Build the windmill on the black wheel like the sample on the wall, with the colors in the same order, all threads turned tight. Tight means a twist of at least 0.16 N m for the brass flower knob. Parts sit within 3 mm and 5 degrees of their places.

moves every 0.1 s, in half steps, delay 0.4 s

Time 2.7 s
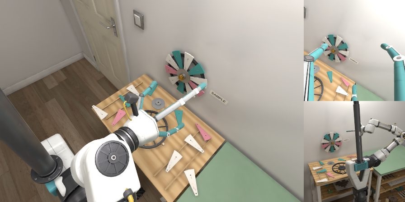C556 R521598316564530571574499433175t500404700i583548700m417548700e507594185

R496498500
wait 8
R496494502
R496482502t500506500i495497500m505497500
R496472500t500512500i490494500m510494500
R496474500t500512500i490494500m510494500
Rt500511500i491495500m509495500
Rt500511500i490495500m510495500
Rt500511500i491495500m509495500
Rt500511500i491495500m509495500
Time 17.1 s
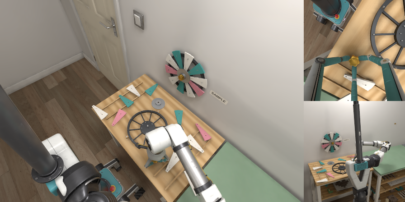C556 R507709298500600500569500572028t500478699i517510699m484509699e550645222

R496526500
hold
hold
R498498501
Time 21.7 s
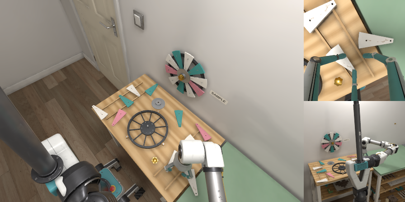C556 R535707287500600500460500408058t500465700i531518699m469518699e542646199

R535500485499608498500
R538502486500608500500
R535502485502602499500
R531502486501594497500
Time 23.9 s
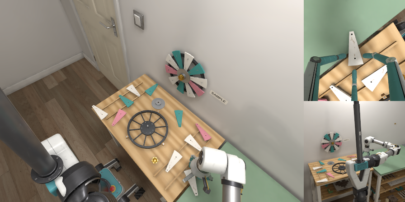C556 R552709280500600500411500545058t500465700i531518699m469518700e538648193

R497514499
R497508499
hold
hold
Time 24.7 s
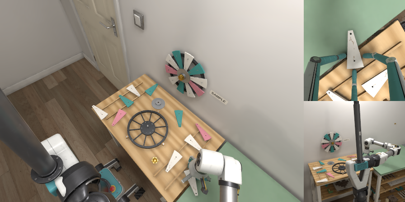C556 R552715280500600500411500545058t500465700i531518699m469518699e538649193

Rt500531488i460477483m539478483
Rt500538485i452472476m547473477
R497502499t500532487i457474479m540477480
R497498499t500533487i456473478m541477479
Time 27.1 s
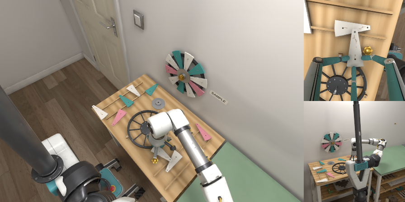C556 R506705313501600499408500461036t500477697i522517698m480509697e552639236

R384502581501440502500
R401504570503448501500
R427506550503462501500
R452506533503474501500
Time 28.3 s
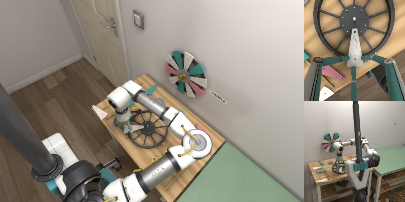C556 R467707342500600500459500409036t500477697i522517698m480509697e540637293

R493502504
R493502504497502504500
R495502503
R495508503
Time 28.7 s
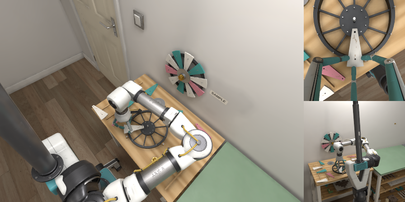C556 R467707342500600500459500409036t500477697i522517698m480509697e540637293

R496512502
R498514501
R497510499
hold
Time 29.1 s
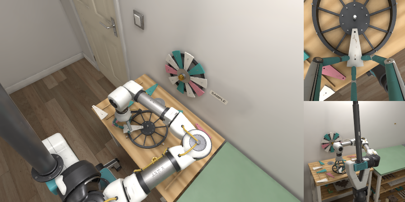C556 R466708343498600499459498409036t500477697i522517698m480509697e540638293

hold
hold
Ri457471478m541479480
Rt500522493i467477486m530485487
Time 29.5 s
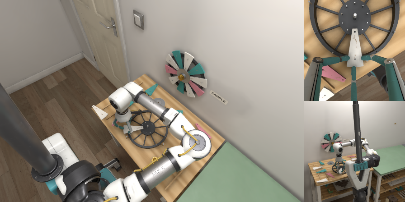C556 R466710343498600498458498409036t500477697i522517698m480509697e540640294

Rt500503500i490490497m508498498
Rt500489503i506499501m492507502
Rt500487503i509501501m489509502
Rt500486502i511502501m487509502
Rt500496500i505502500m495503500
Rm499500500
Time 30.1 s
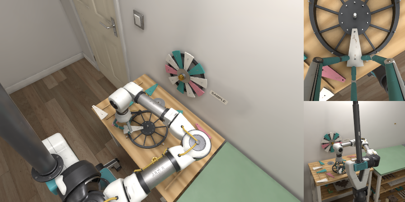C556 R466710343498600498458498409036t500476697i522517698m480509697e540640294

R498496501t500502500i499500500
R498488501
R500478500500502500500
R513470495500506500500
R532468493500512500500
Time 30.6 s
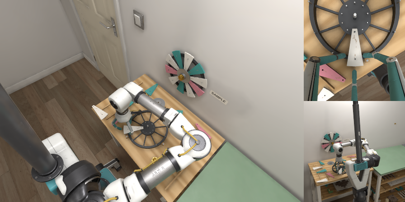C556 R466710343498600499458498409060t500463699i532518699m469518699e540640294

R564470486500522500500e531486433
R594474482499530498500
R618480476501536497500
R631484472501538497500
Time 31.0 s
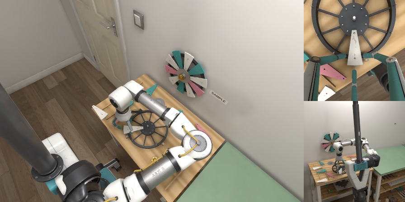C556 R467707342498600499457498410059t500465700i531518699m469518699e540639293

R639488470501540497500
R641490469499540498500
R640494472499540498500
R640498472499540498500e512508400
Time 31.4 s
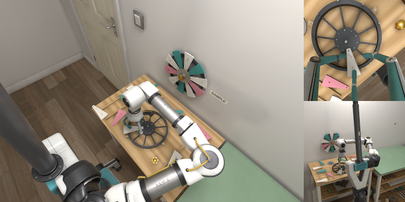C556 R484703339498600499441498419059t500465700i531518699m469518699e546636280

R640500472501540497500
R640500472501540497500
R640504472500540496500
R639508473498540496500
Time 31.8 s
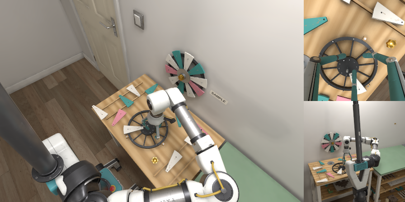C556 R509702335498600500424498436059t500465700i531518699m469518699e552638259

R632512474498540496500
R618516476499536498500
R593520480501530497500
R565522487501522497500
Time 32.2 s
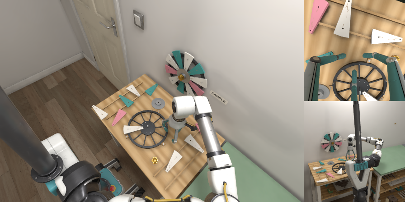C556 R534702330499600500410499456059t500465700i531518699m469518699e553640244

R534516492
hold
R500500500
hold
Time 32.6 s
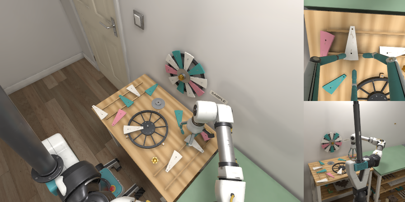C556 R555706326499600500403499476059t500465700i531518699m469518699e553642238

hold
R496510502
R496522500e501504502
R497530499
R497526499
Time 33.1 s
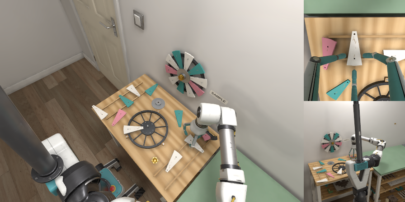C556 R558708325500600500402500479059t500465700i531518699m469518699e553643237

hold
R497506499
hold
hold
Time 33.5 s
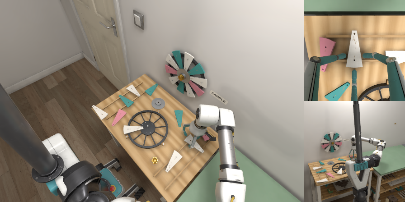C556 R558712325500600500402500479059t500465700i531518699m469518699e553644237

hold
Rt500503500i498499500m502499500
Rt500509500i493496500m507496500
Rt500511500i490494500m510494500
Rt500504499i494497499m506497499
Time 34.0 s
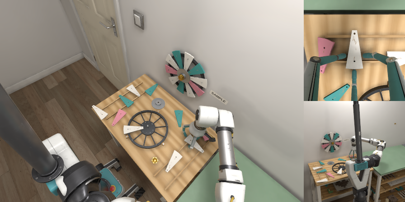C556 R558713325500600500402500479059t500465700i531518699m469518699e553644236

Rt500507497i490494497m510495497
Rt500509497i488493496m512493496
Rm511494497
R496490500
R494482501t500508498
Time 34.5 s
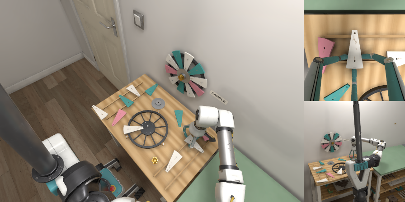C556 R558713325500600500402500479047t500471700i527515700m474515700e553644236

R484474499500486500500i489493497
R470474497500470500500
R445476492499446498500
R423478489499428498500
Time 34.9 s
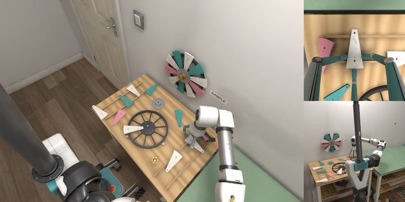C556 R558713325500600500402500479046t500472699i526515699m475515699e553644236

R402482489500412500500
R393486487498402501500
R387490485498398501500e500496500
R385492484498396501500e500494509
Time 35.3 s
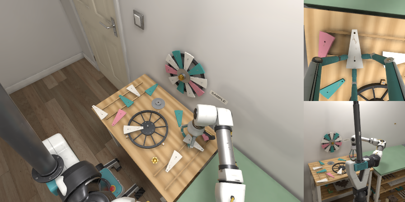C556 R554709325500600500407500465046t500472699i526515699m475515699e553643236

R383494485498398501500e502498513
R383496485499398503500e502502521
R385496486499398503500e502502526
R385498486499396503500i489492497e503500532
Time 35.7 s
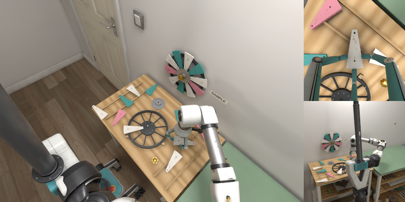C556 R536707322501600500440501420046t500472699i526515699m475515699e553643236

R385500486500396500500
R387502485500400500500
R402504487500412500500
R420504489499428503500
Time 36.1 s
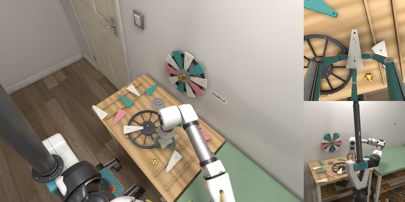C556 R516706320501600500498500400046t500472699i526515699m475515699e553642240

R445506494499450503500
R467506497499468503500
R481504498
hold
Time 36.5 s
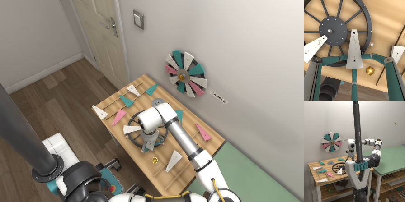C556 R498707317501600500555500417046t500472699i526515699m475515699e553641249

hold
R498498501500500500500
hold
hold
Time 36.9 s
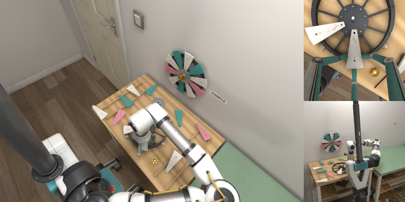C556 R490708316500600500574500433046t500472699i526515699m475515699e553643254

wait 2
R496500502495502498500
R495502503489502496500
R495506503490502498500
R495508503
R497512499
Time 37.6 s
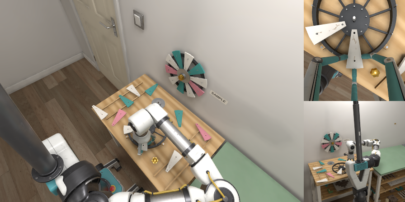C556 R490708316500600500574500433046t500472699i526515699m475515699e553643254

R497512499
Rt500507499i489491496m510494497e500500491
hold
R497498499499500498500
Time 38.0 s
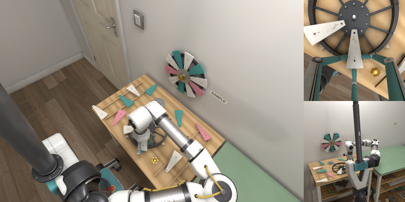C556 R490710316501600495574496432046t500472699i526515699m475515699e552643258

hold
hold
Rt500506499i492495498m507496498
Rt500502500i497498500m502499500
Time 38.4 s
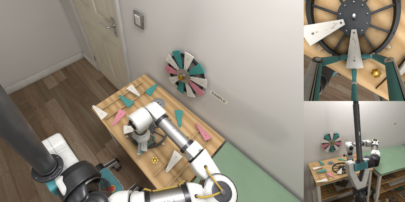C556 R490711316501600495574496432046t500471699i526514699m475514699e552643258

Rt500499500i501500500m499500500
R498496501t500499500i501501500m499501500
Rt500498500i501501500m499501500
Rt500498500i502501500m498501500
Rt500497500m498501500
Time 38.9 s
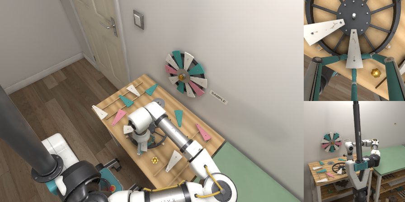C556 R490711316501600494574496432047t500470699i527514699m475514699e552643258

Rm498501500
Rt500498500i501501500m498502500
Ri501502500
hold
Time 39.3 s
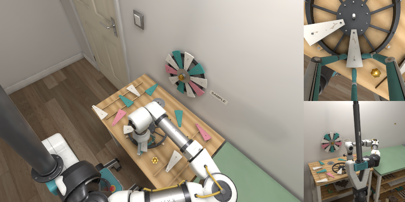C556 R490711316501600494574496432052t500467699i529515699m472515699e552643258

R496488500
R495480503500498500500
R488474521500492500500
R482476545500482500500
R471482580503468501500
R460486607503456501500
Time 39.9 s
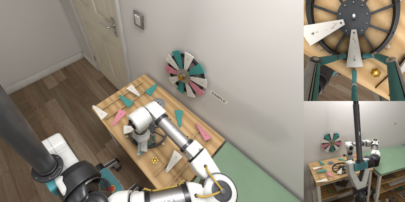C556 R490710316501600494574496432057t500465699i531517699m470517699e552643258

R452490632503446501500
R446492646503440501500e453494629
R445494653504438500500
R444496656505438502500
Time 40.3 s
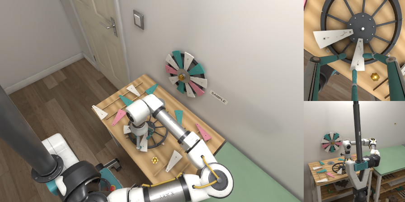C556 R487707325501600495582496442057t500465699i531517699m470517699e551641266

R446498655505438502500
R445500653504438503500
R448502645505440502500
R453504633505444502500
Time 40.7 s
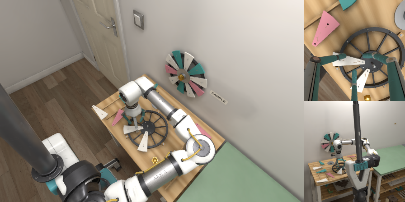C556 R478706350502600497597497474057t500465699i531517699m470517699e542640289

R462508607505454502500
R472510579503466501500
R483508547503480501500
hold
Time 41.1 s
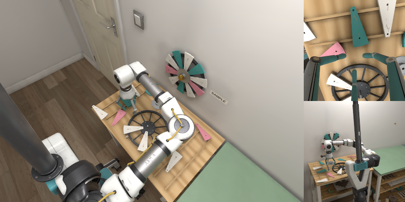C556 R469706377501600498599499511057t500465699i531517699m470517699e528640310

hold
hold
hold
hold
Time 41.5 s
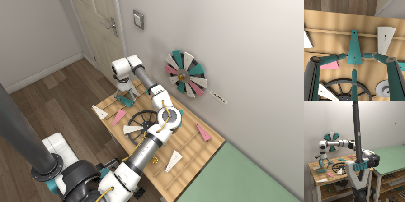C556 R464708390500600499595500530057t500465699i531517699m470517699e518642320

R497512499
R497524499
R497532499
R498526501
R497516499
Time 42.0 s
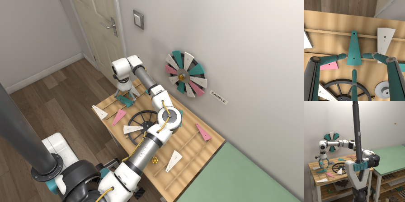C556 R464708390500600500595500531057t500465699i531517699m470517699e518642320

hold
hold
hold
Rt500503500i498499500m502499500
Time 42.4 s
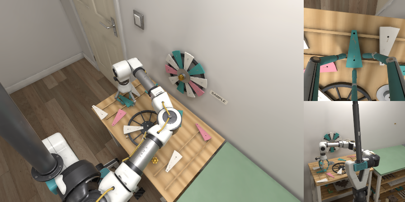C556 R464712390500600500595500531057t500465699i531517699m470517699e518644320

Rt500508500i493496500m506496500
Rt500501500i499500500m500499500
Rt500505499i494497499m506496499
Rt500508498i489494498m511494498
Rt500510498i488493497m513493497
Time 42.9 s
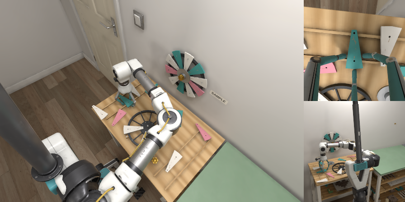C556 R464713390500600500595500531054t500467699i530517699m471517699e518645320

hold
R498490501i489493497
R501482497500498500500
R512476489500494500500
